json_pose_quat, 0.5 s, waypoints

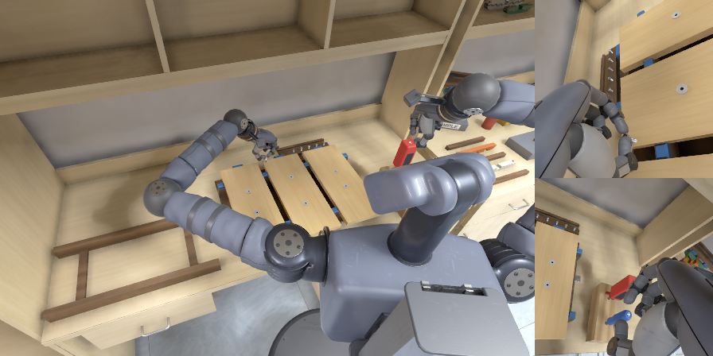R 360 -81 1135, 0 0 -100, 100 0 0, 10, tips 18 29 106, 18 65 108, 6 43 74, -10 40 66, -22 39 59. L 523 310 894, 1 0 -100, -68 73 0, 0, tips 18 -35 107, 19 -54 109, 7 -44 68, -10 -41 61, -21 -40 55. Base. Camera -271 243 1624, 69 5 -72, 8 -100 1
{"right": {"position": [0.360, -0.081, 1.135], "rotation": [0.001, -0.707, -0.707, -0.002], "gripper": 0.010, "thumb": [0.018, 0.029, 0.106], "index": [0.018, 0.065, 0.108], "middle": [0.006, 0.043, 0.074], "ring": [-0.010, 0.040, 0.066], "little": [-0.022, 0.039, 0.059]}, "left": {"position": [0.523, 0.310, 0.894], "rotation": [0.005, -0.364, 0.931, 0.000], "gripper": 0.000, "thumb": [0.018, -0.035, 0.107], "index": [0.019, -0.054, 0.109], "middle": [0.007, -0.044, 0.068], "ring": [-0.010, -0.041, 0.061], "little": [-0.021, -0.040, 0.055]}, "base": [0.000, 0.000, 0.000]}

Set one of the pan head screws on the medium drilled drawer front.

{"right": {"thumb": [0.017, 0.029, 0.106], "little": [-0.021, 0.039, 0.059]}, "left": {"position": [0.419, 0.356, 0.885], "rotation": [0.001, -0.215, 0.977, 0.000], "thumb": [0.017, -0.037, 0.106], "index": [0.020, -0.051, 0.107], "middle": [0.007, -0.044, 0.069]}}
